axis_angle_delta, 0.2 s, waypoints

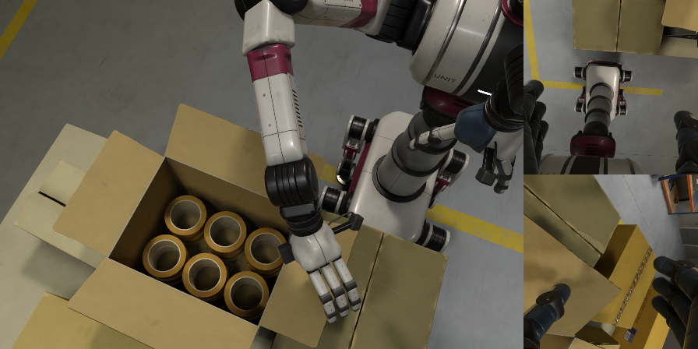R 648 -165 368, 47 53 -71, 47 53 71, 84, tips 0 -51 145, 23 51 147, 0 51 147, -23 51 147. L 387 -44 515, 0 0 -100, 0 -100 0, 126, tips 0 76 145, 23 -74 147, 0 -74 147, -23 -74 147. Camera 805 -236 1196, -36 -14 -92, -38 93 0

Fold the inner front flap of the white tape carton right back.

right position: -1.4 -1.0 3.8; rotation: 0.96 -0.29 0.00 0.2; gripper: 12.6; thumb: 0.0 -2.5 0.0; index: 0.0 1.9 0.1; middle: 0.0 1.9 0.1; ring: 0.0 1.9 0.1
left position: 0.0 0.0 0.0
